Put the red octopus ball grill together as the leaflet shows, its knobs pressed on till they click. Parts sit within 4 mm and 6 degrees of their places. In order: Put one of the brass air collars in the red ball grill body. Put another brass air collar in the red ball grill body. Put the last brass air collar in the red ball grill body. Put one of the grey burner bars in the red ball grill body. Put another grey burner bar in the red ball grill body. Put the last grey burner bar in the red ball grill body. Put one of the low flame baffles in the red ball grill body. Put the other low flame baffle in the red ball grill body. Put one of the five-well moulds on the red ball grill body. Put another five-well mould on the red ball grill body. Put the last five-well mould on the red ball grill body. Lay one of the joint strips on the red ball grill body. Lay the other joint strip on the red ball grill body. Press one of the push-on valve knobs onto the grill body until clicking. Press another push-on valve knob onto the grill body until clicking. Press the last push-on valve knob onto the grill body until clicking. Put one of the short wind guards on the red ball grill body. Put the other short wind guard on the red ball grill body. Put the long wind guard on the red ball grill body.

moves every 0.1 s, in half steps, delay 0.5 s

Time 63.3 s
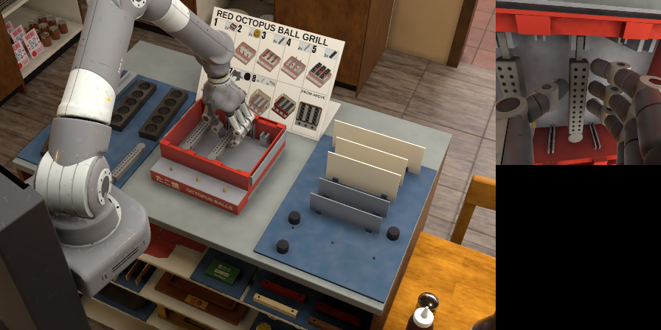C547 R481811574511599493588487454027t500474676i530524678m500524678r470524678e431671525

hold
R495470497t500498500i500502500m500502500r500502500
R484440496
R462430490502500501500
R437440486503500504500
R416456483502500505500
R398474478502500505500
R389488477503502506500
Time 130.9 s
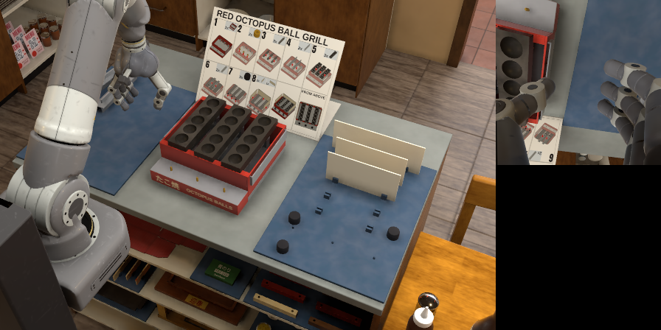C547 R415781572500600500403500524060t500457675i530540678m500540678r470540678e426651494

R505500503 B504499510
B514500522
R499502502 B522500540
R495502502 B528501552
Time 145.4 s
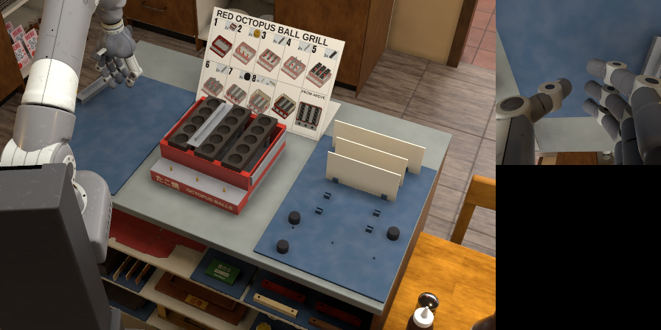C547 R399798620502600498416503554016t500479676i530519678m500518678r470518678e404676538

R463522525
R481514514
R494504506
hold
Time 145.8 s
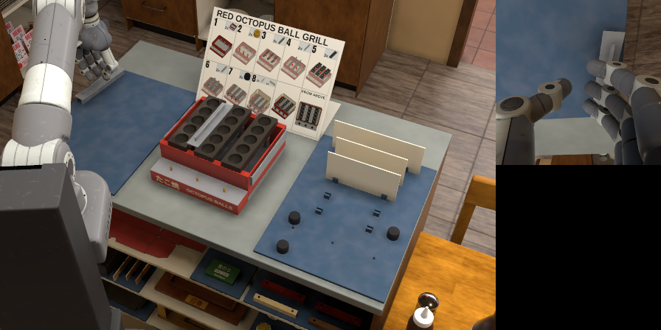C547 R379803634502600498417503556016t500479676i530519678m500518678r470518678e392694546

hold
R501516498501502498500
R501532498
R501536498
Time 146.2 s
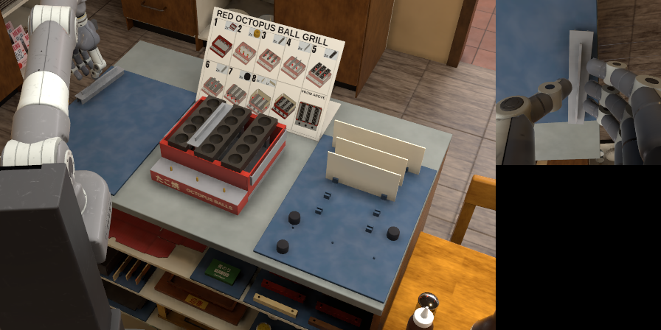C547 R370807640502600498417503556016t500479676i530519678m500518678r470518678e385708549

R502530501
R500526500
R500518500
R500510500
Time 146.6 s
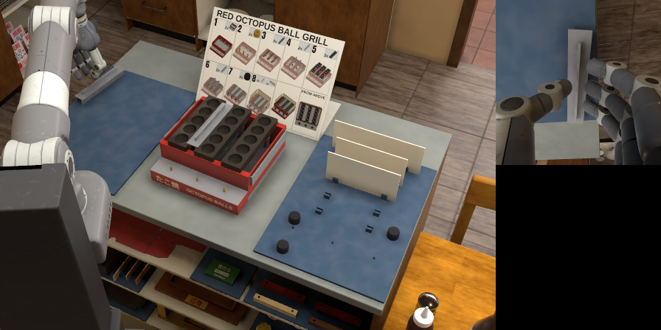C547 R370810640502600499418503557016t500479676i530519678m500518678r470518678e385710549

hold
hold
Rt500504500i500497500m500495500r500496500
Ri500496500
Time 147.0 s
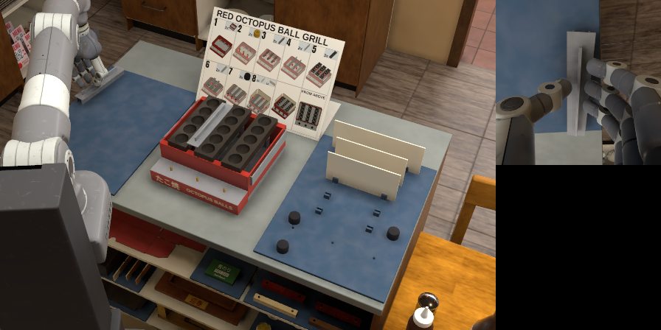C547 R370815640502600499418503557016t500479676i530519678m500518678r470518678e385713549

Rt500504500m500495499r500496500
Rt500504500i500496500m500494499r500495500
Rt500504500i500496500m500495500
Rt500504500i500496500r500495500
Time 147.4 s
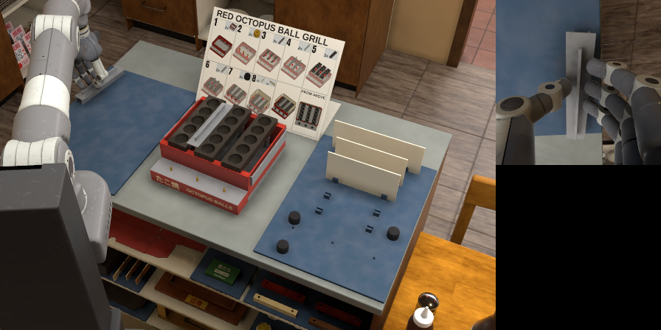C547 R370817640502600499418503557016t500479676i530519678m500518678r470518678e385714549

Rt500504500i500496500m500501500r500495500
Rt500499500i500496500r500495500
Rt500499500i500496501r500500499
Rt500506498i500499499m500497499r500497498
